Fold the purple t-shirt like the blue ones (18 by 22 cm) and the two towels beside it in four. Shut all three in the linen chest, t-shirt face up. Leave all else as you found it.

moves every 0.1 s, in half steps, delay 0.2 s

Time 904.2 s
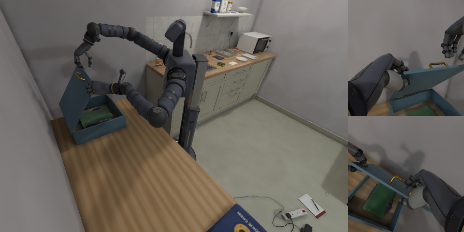C539 R371609499505600504422507438025t515527625i521567626m504567626r488568621l473570609e428576578 L392626466426552543568552552005t515464624i521444624m504445625r487444622l473445609e494616395

R466514473503500497500
R471520475505502496500 Lr501508496
R480532483 Lm500506497
R489540491500500500500 Li500500501
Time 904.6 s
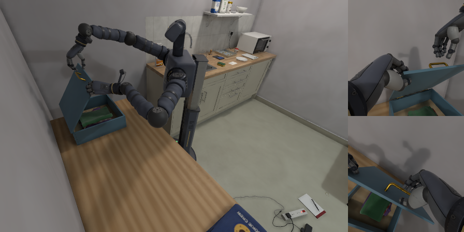C539 R364611494508599506422511439025t515527625i521567626m504567626r488568621l473570609e430581561 L392626466426552543568552552005t515464624i521444623m504445625r487444622l473445609e494616395

R494538500e492508518
R498534501
R500524500 Lt502481493i499507497m500505498r501508496
R502518499
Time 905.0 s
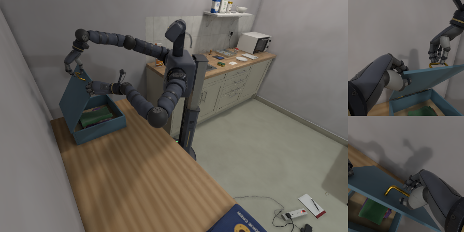C539 R362619492509599507422511439025t515527625i521567626m504567626r488568621l473570609e428584562 L392626466426552543568552552005t515464624i521443624m504444625r487444622l473445609e494616395

Lm500506498
Li500504499
R500500500
hold
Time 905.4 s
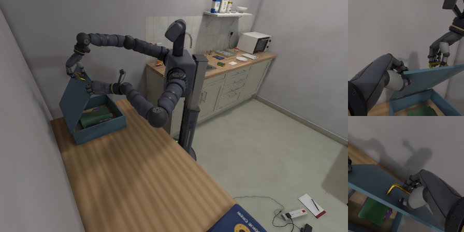C539 R362622492509599507422511439025t515527625i521567626m504567626r488568621l473570609e427585564 L392626466426552543568552552005t515464624i520445623m504444625r487444621l473445609e494616395

Rt500506500i500494500m500495500r500497500l500496500
Rm500494500r500496500l500495500
Rt500506500i500493500m500494500r500496500l500495500
Rt500506500i500493500m500494500r500496500l500495500
Rt500505500i500493500m500494500r500496500l500495500
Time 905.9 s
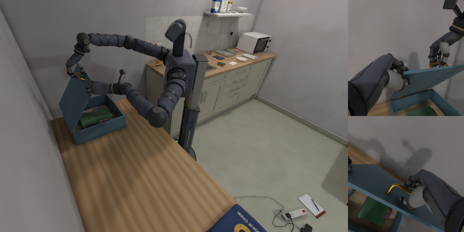C539 R362622492509599507422511439015t515532625i521562626m504562626r488565621l473566609e427585564 L392626466426552543568552552005t515464624i521445624m504445625r487444621l473445609e494616395

Rt500506500i500493500m500494500r500496500l500495500
Rt500506500i500498499m500494500r500496500l500495500
Rt500506500m500494500r500496500l500495500
Rt501505498i500492498m500498499r500491500l500491500
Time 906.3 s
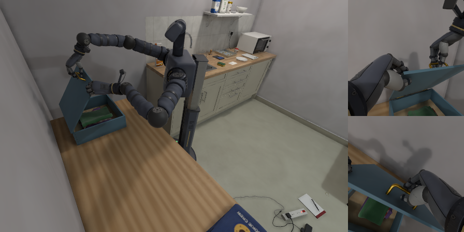C539 R362622492509599507422511439005t515537625i521557627m504556626r488561621l473560609e427585564 L392626466426552543568552552005t515464624i521445624m504445625r487444621l473445609e494616395

Rt502517492i499485495m500496496r500493499l500493500
Rt504531482i498477490m501492494r500495498l501497499 Lt501480492r501506497
Rt506540475i498474487m501490494r501493497l502496499
Rr501494498
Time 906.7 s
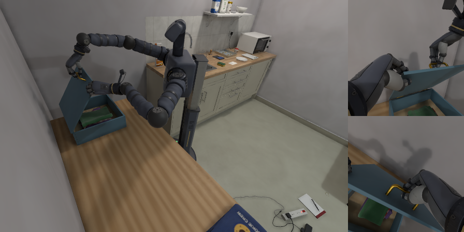C539 R362623492509599507422511439000t515541624i521553626m504552625r487555622l472554610e427585564 L392627466427552544568552552005t515465624i521446624m504445625r487445621l473445609e494616395

Rt506537477r501495498l501496499 Lt501484495i500502499m500504498r501505498
Rm500493496r501495498l502493498 Lt500495499i500501500m500501500r500502499
Rm500494497 Lt500501500i500499500m500499500r500499500l500499500
Lt500502500i500498500m500498500r500498500l500497500
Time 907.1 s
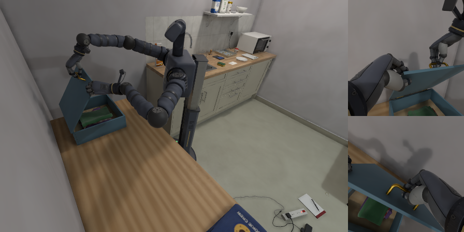C539 R362623492509599507422512438000t515544623i520553626m504550623r488554622l472557610e427585564 L392626466427552543568552552005t515465624i521445624m504445625r487444621l473445609e494616395

Lt500503500i500496500m500496500r500496500l500496500
Lt500503499i500495500m500495500r500495500l500495500
Lt500510499i500488501m500487500r500490500l499486500
Rt506536478m501496498l503493497 Lt500508500r500489500
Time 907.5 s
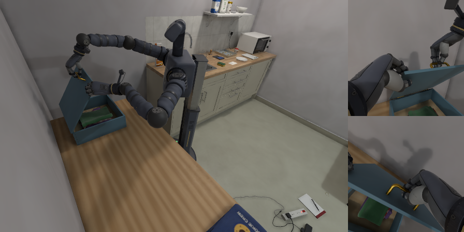C539 R362623492509599507422512438000t515543623i520552625m504550623r488553621l472556610e427585564 L391627465426552543568552553011t515469625i521443624m504442625r487442621l473441609e494616395

Li500492501l500491500
Ll500496500
Li500498500
Lt500499500
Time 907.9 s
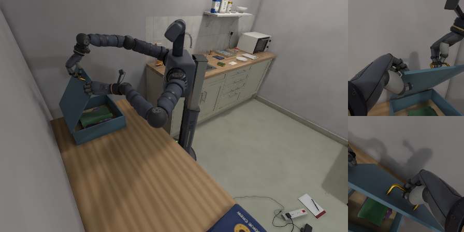C539 R362623492509599507422512438000t515543623i520552625m504550624r488553621l472556610e427585564 L391627465426552543568552553032t515477624i521431625m504430625r487430621l472427610e493616395

Li500499500
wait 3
Rm500497499r500495497l503494498
L504498502
Rt505535479
hold
L503498503
hold
L504498502
L512494490
L520490480
L523490475
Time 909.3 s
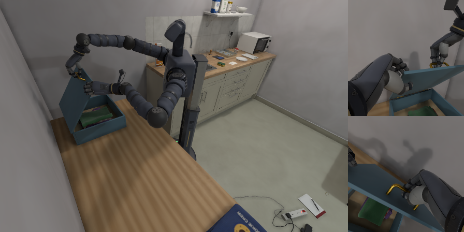C539 R362623492509599507422512438000t515543623i520552625m504550624r487553621l473556610e427585564 L392626464426552543568552553031t515476624i521430625m504430625r487430621l472427610e495616394

Ri498475487m500498499l503494497 L523490475
L523490475
L524490476
R508498506t505534480m501492495l502495498 L521492482496504498500
